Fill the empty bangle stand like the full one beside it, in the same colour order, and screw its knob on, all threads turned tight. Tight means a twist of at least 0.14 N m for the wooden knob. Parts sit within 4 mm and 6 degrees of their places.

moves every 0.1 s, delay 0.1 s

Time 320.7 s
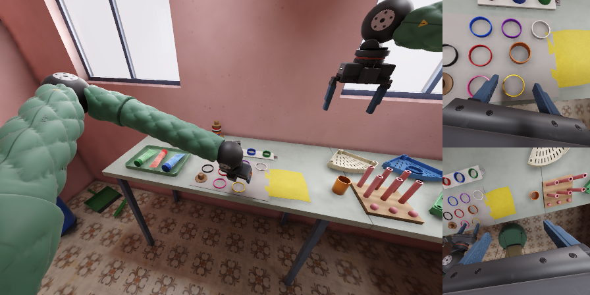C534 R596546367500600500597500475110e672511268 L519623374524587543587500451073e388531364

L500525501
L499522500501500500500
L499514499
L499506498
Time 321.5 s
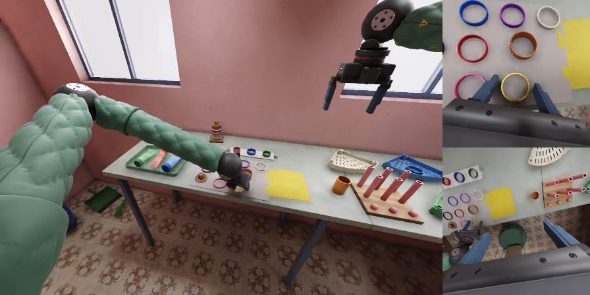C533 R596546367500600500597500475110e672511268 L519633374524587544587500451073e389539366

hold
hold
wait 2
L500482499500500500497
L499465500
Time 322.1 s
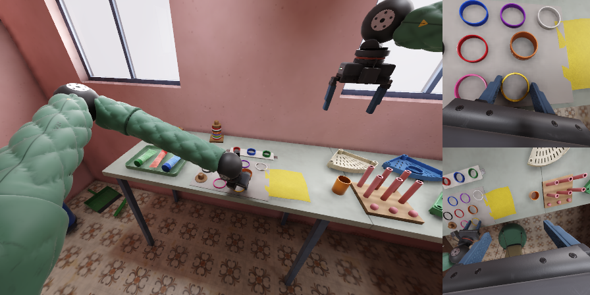C534 R596546367500600500597500475110e672511268 L519634374524587544587500451059e389539366

L494450505
L487444513500499500497e479472485
L476447525500498499500e470475479
L467456537500497499500
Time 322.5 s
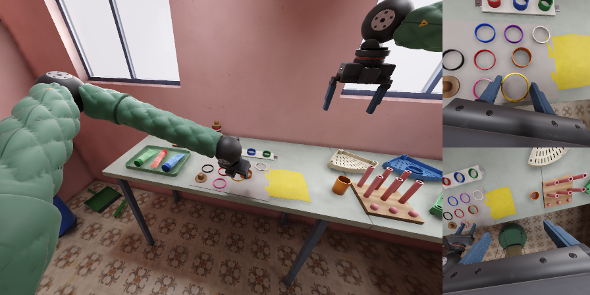C534 R596546367500600500597500475110e671511267 L517616376524587544588500452059e384529362

L459472545500497500500
L456483549500497500500
L453492552500496500500e470508482
L452496554500496500500e474509484
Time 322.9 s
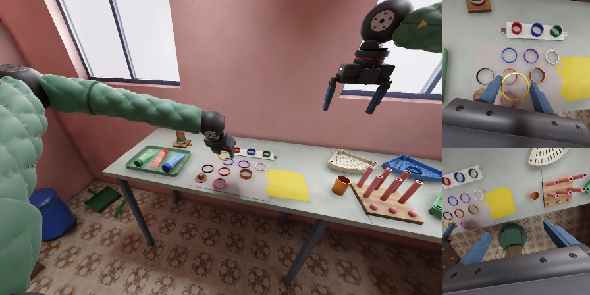C533 R596546367500600500597500475110e672511268 L502603394523587545589500455059e368526352

L452498554500497500500e478510486
L452499553500497500500e480512488
L453499552501496500500e487510492
L453499552501496500500
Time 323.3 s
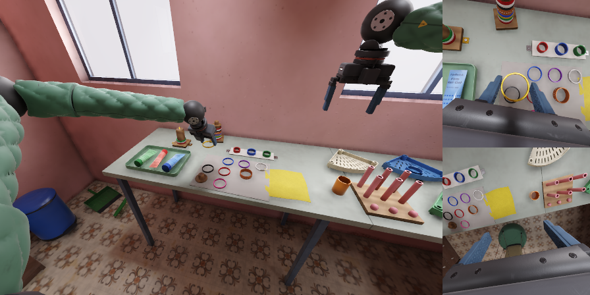C534 R596546367500600500597500475110e672511268 L482603417521587545591499459059e356529344

L452499553501496501500
L452498553501496501500e498507500
L453498553501496500500e501505502
L454497553500496500500
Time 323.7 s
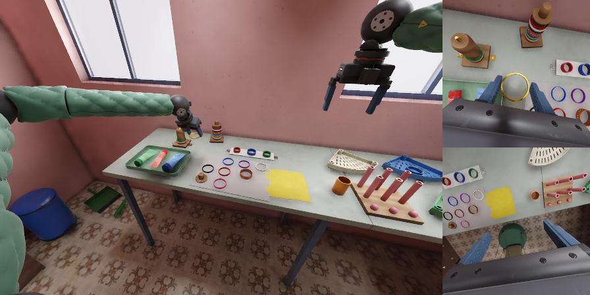C534 R596546367500600500597500475110e672511268 L463603439518587546593500464059e351532340

L455498551500497500500
L457497550501497500500e509507510
L464499539501497500500e510504510
L475497528
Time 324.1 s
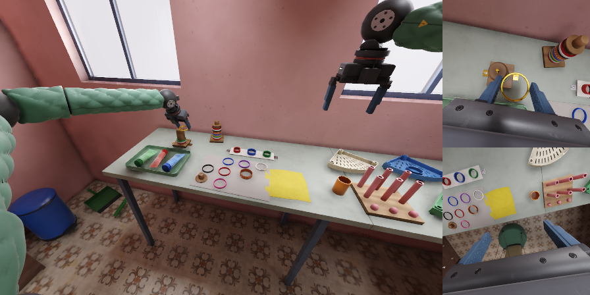C534 R596546367500600500597500475110e672511267 L444603460516587547595499469059e351535341

L488497513501499501500
L497497504
hold
hold
